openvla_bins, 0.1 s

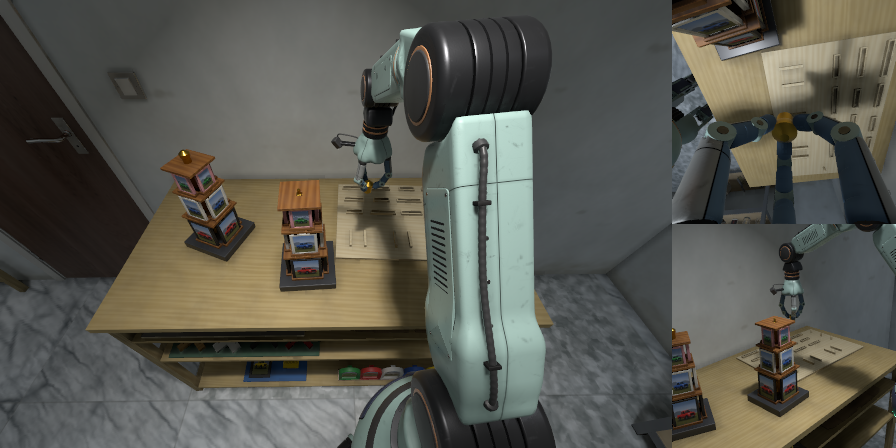R 88 -110 765, -2 68 73, 64 -55 53, 22, tips 0 -18 146, 17 10 145, -16 10 146. Base. Head -34 47. Camera 764, 0 -68 -74

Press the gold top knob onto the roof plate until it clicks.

114 125 114 127 146 149 12 128 128 128 128 128 128 128 128 128 128 128 128 128 128
